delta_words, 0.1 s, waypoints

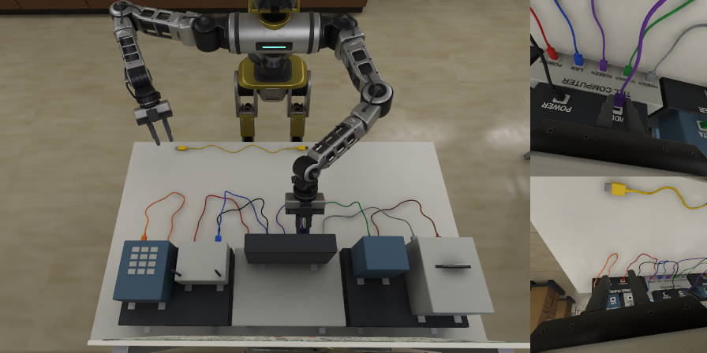R -350 889 577, 20 80 -56, 94 0 34, 33. L 105 927 273, 0 81 -58, 100 0 -1, 17. Base. Camera 1864, -1 90 44, 100 1 0

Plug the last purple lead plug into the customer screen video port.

R right 1 open 1 L right 0 tipaway 0 close 17 B500500500
